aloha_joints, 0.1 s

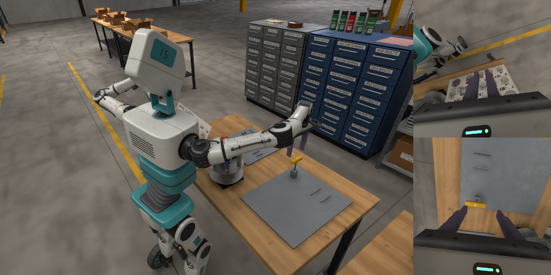R joints 104 45 -110 58 -76 86 -64, 577 -406 990, 1 1 -100, -97 26 0, 88. L joints 80 93 -49 132 -68 112 -160, 262 375 1082, 0 0 -100, 40 92 0, 19. Torso joints 384. Base. Camera -476 -783 1789, 59 58 -56, 68 -74 -5
[1.401, 1.625, -0.862, 2.307, -1.182, 1.955, -2.788, 0.14, 1.823, 0.785, -1.928, 1.016, -1.319, 1.507, -1.115, 0.69, 0.384, 0.000, 0.000, 0.000]

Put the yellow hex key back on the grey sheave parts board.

[1.401, 1.624, -0.862, 2.307, -1.183, 1.955, -2.787, 0.14, 1.879, 0.837, -1.922, 1.119, -1.323, 1.551, -1.063, 0.69, 0.384, 0.000, 0.000, 0.000]
